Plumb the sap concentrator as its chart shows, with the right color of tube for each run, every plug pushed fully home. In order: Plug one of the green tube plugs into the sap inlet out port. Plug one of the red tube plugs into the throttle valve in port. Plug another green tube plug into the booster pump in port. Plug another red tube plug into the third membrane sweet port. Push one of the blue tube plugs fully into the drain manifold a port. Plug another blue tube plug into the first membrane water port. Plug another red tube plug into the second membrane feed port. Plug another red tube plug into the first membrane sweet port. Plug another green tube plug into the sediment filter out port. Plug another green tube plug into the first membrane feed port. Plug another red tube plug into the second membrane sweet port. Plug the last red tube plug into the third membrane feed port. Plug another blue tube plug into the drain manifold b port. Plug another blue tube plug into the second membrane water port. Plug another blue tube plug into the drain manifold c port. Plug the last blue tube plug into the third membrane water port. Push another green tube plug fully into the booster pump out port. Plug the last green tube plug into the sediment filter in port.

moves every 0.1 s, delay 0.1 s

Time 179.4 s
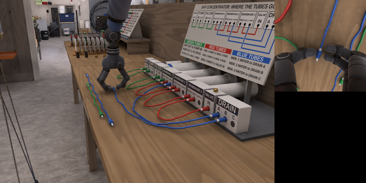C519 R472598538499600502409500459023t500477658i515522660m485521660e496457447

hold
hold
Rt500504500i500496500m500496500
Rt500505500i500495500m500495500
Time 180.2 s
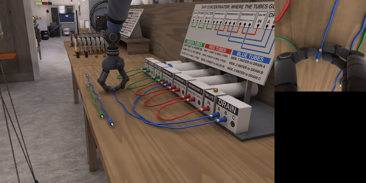C519 R472598539499600502409500459011t500482658i515516660m485515660e496458447

Rt500504500i500495500m500495500
Rt500499500i500495500m500499500
Ri500495500
Ri500494499m500501499
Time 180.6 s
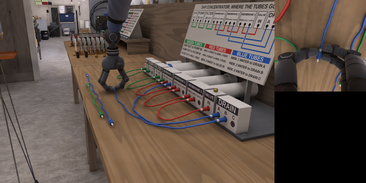C519 R472598538499600502409500459007t500483659i515511661m485512661e496458447

Ri500494500
R499499500i500494500
Rt500504498i500498498m500498499
Rt500511495i500493495m500492497
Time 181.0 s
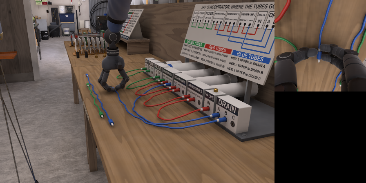C519 R472598538499600502409500459006t500481659i515507662m485513660e496458447

Rt500516492i500489492m500487494
Rt500517490i500486491m500486493
R498497500t500517489
R498490500t500518489i500486491m500485492
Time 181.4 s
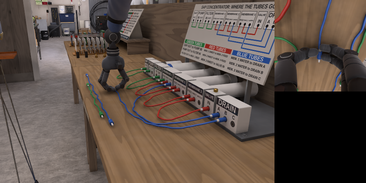C519 R472598538499600502409500459004t500483659i515506660m485513660e496457447

R499482501
R499479501
R499481500
R499488500
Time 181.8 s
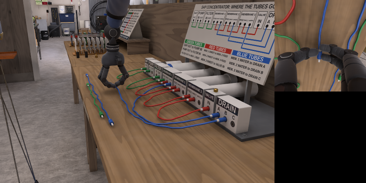C519 R472591538499600502409500459003t500484659i515506660m485513661e496454444

hold
R499499501
hold
hold
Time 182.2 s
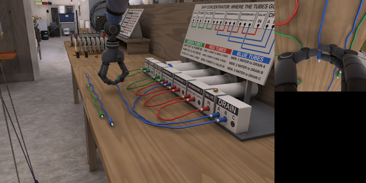C519 R472590538499600502409500459003t500484659i515506660m485513661e496453444

R505492495499504500500
R514485490499508500500e497489485
R525479483499514500500
R533478478499521500500
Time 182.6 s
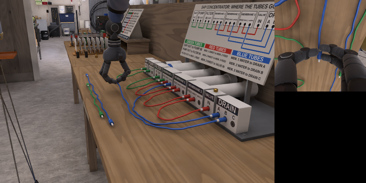C519 R476586535499600501406500467003t500484659i515506660m485513661e494449438

R537483475499525500500
R538490474499528500500e492496472
R538496475499529499500
R537498476499529499500
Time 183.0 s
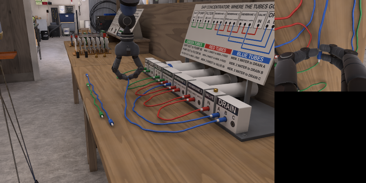C519 R494580524499600501400499507003t500484659i515506660m485513661e491447425

R536499475499530500500
R537498475500530499500
R537499474500530499500e493503483
R538500475500529500500
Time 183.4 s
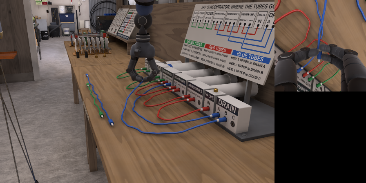C519 R511580513499600501414499551003t500484659i515506660m485513661e487449416

R539500476500528501500
R538503476501528502500
R537510482502528501500
R533518489502526501500
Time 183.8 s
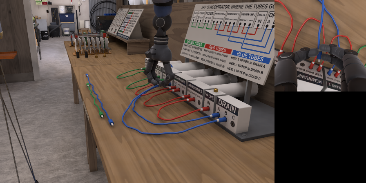C519 R529582502496600503444496583003t500484659i515506660m485513661e486452412

R523519497502518501500e503511508
R512515502502511500500
R504507502501505499500
hold
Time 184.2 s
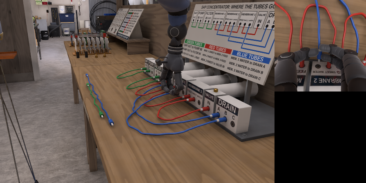C519 R538590501495600506467492594003t500484659i515506660m485513661e487456414

R498498500500500499500
hold
R500498501
R505498503
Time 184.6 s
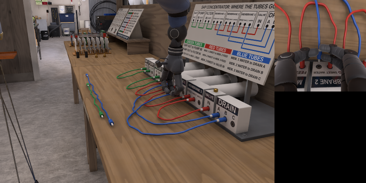C519 R538590500496600506467493594003t500484659i515506660m485513661e486456414

R509497505500501499500
R509497504
R507498503
R505498503
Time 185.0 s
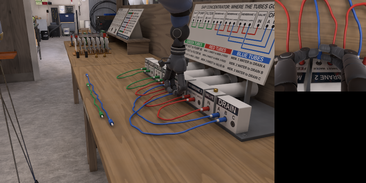C519 R542590502497600507468493594003t500484659i515506660m485513661e488456416

R506498503
R508498503
R509498504500499499500
R510498504
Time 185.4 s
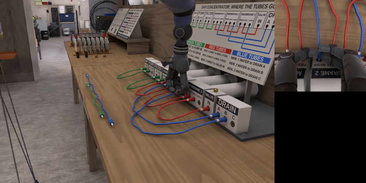C519 R544590503497600507467493594003t500484660i515505660m485513661e488456418

R512498504
R509498504
Rt500518488i500486492m500484491
R507498503
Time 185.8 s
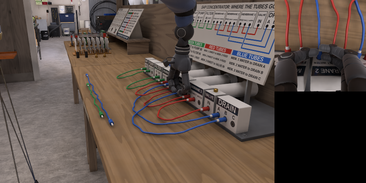C519 R546590503497600507466493594003t500484660i515506660m485513661e489457419

R504498502
R501499501
R498499500499500500500
hold
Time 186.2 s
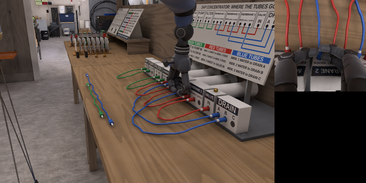C519 R546590503498600507466493594003t500484660i515506660m485513661e488457419

hold
R498497500500500500500
hold
hold
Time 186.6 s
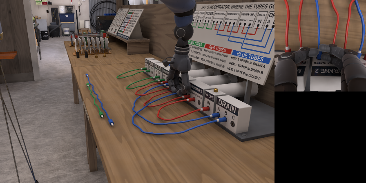C519 R546590503498600507466492594003t500484660i515505660m485512661e488457418

hold
R498498500t500519488m500484491
R498499500499501500500t500515491i500491494m500488493
Rt500504496i500504497m500498496
Rt500495498i500512499m500507498
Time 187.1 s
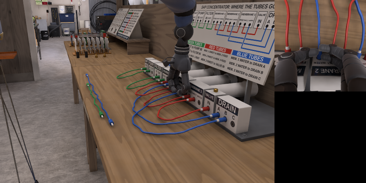C519 R546590503498600507466493594003t500484660i515506660m485512661e488457418

R498499500500501501500t500493499i500515500m500509499
R498497500t500492500i500513501m500509500
R495488498499501500500t500492502i500507501m500507501
R489478495499502499500t500494501i500502500m500505500
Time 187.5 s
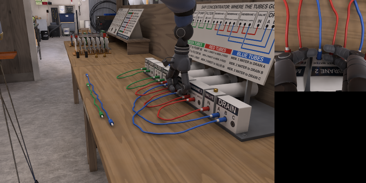C519 R545589503497600506467493594021t500478658i515521660m485521660e488456417

R479470493498509499500t500499500m500501500
R469467490496518499500t500502499m500498500
R463472482495523499500e489492476
R459481473496525500500e485495469
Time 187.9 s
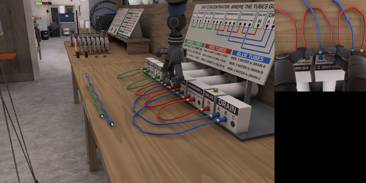C519 R535577499500600503485497599024t500476658i515522660m485523660e483452406

R457491466498525501500e480501461
R458498462500525501500e474504458
R458501460500524501500
R457502460500524501500
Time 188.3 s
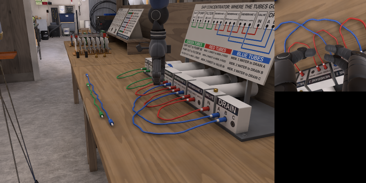C519 R517574483501600500524499597023t500477658i515522660m485522660e472453387

R457504460500524501500
R458506460500524501500
R458509461500524501500
R459511461500523501500
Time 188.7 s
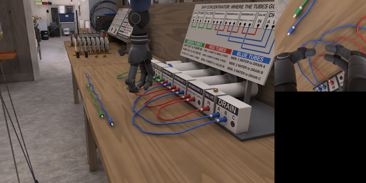C519 R499576465501600500557499582023t500477658i515522660m485522660e457456369

R460511462500523501500
R464511466500521501500
R472508475500516501500
R482504484500510500500
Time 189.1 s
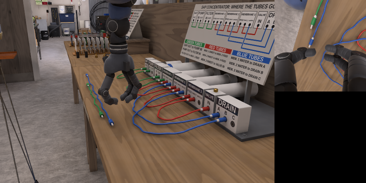C519 R483582449500600500581500559023t500477658i515522660m485522660e442457356

R491501492
R496500498
hold
hold
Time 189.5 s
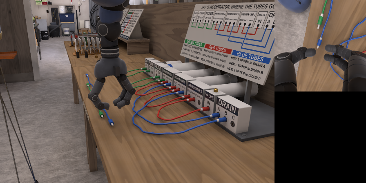C519 R480583446501600500584499554023t500477658i515522660m485522660e439456354

R496508504500501500500
R494519508500502501500
R493528510
R493532510500501500500
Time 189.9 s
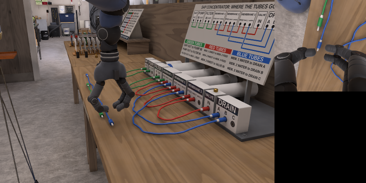C519 R478589448499600500585500552023t500477658i515522660m485522660e444458358

R495526506
R497515502
R498505500
hold
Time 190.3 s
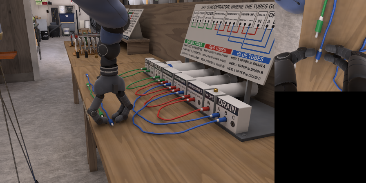C519 R477600450499600500586501552022t500477658i515522659m485521659e448459361

R498499500
Rt500502500i500499500m500499500
Rt500503499i500497499m500497499
R499498500t500504498
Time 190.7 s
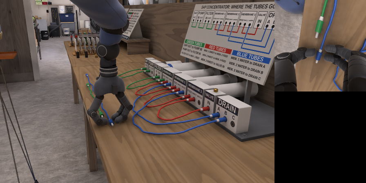C519 R477600450500600500586500552021t500478658i515521660m485521659e448459361

R499497500t500503499i500497499
Rt500498501i500502501m500502501
hold
hold
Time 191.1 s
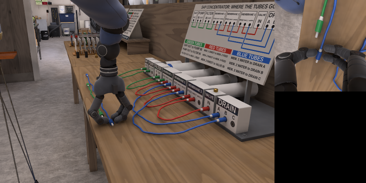C519 R477599450500600500586500552018t500479658i515520659m485520659e448459361

hold
Rt500502500i500499500m500499500
Rt500505500i500495500m500495500
hold
Rt500504500i500495500m500495500
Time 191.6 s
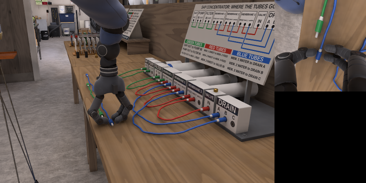C519 R477599450500600500586500552015t500481658i515519660m485519660e448459361

Ri500495500m500495500
Rt500503500i500495500m500495500
Rt500498500i500495500m500500501
Ri500495500m500501500
